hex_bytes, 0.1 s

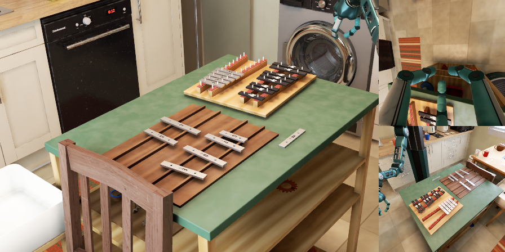R 530 677 1894, -9 93 36, 26 37 -89, 30, tips 0 -23 153, 20 12 153, -20 11 153. Base. Camera 802, -2 48 87, 100 5 0

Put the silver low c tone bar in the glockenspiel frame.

800800800800800800CC080080080080080080080080080080780080D
